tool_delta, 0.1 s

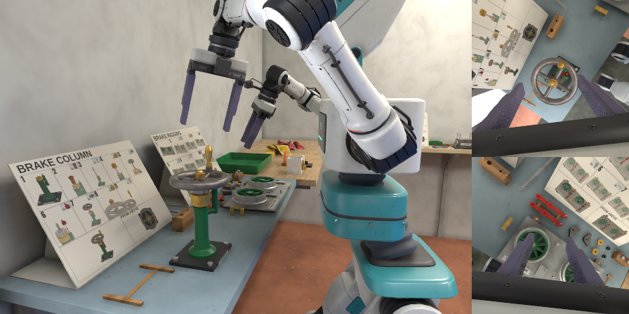R 37 159 1183, -41 91 11, -14 -18 97, 60. L -74 59 803, -25 96 10, 91 20 36, 100. Camera 1219, 0 18 98, 100 1 0

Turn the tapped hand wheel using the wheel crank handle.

R500500500 L491495491504506461500
